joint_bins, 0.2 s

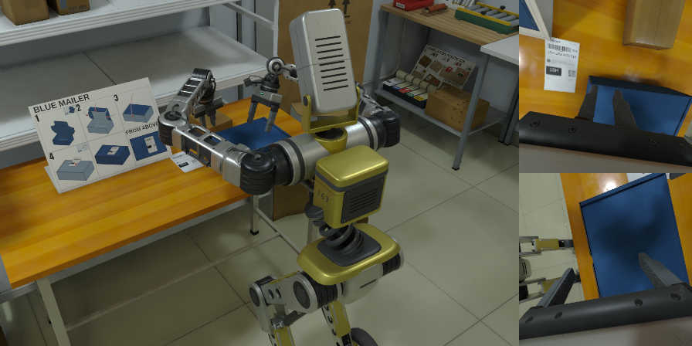R joints 80 25 -64 85 -80 95 -30, 458 -32 905, -16 41 -90, 99 5 -15, 105. L joints 97 26 -90 72 -87 80 48, 578 108 887, 19 -15 -97, 1 -99 16, 26. Torso joints 279. Base. Camera -880 776 1792, 70 -42 -57, -52 -86 0

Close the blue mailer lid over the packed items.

128 128 128 128 128 128 128 243 128 147 128 151 132 122 170 79 127 128 128 128
